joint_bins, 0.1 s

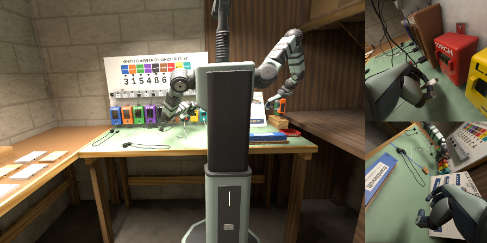R joints 152 35 -46 117 -37 -34 -104, 334 -380 173, 0 0 -100, 42 91 0, 14, tips 14 21 90, 14 58 91, 5 37 62, -9 33 55. L joints 35 23 139 89 34 104 -19, 564 220 55, 48 -1 -88, -1 -100 0, 4, tips 15 -26 91, 15 -47 92, 5 -38 53, -8 -37 47. Torso joints 829. Base. Camera -905 160 447, 97 5 -25, 4 -100 -5

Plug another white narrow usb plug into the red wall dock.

128 128 128 128 128 128 128 45 128 128 128 128 128 128 128 128 128 128 128 128 128 128 128 128 128 128 128 0 128 128 128 128 128 128 128 128 128 128 128 128 128 128 128 128
